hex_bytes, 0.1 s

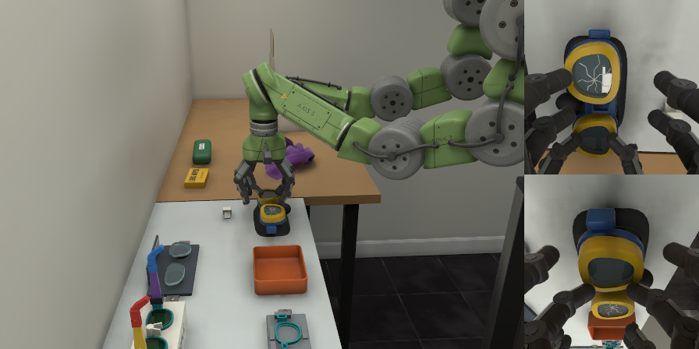R 8 510 1058, 3 90 -43, 100 0 8, 82, tips 18 -49 147, 18 49 147, -18 20 147, -18 -23 147. L -5 480 970, -2 100 1, -100 -1 -7, 64, tips 18 41 146, 18 -39 146, -18 -39 146, -18 41 146. Base. Camera 568, -1 40 91, 100 2 0

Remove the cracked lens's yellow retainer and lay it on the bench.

80080080080080080059480080080080080080080080080080080080080A7DA88980080080079D8008008008007FF7F18007FC7F2800800800800800800
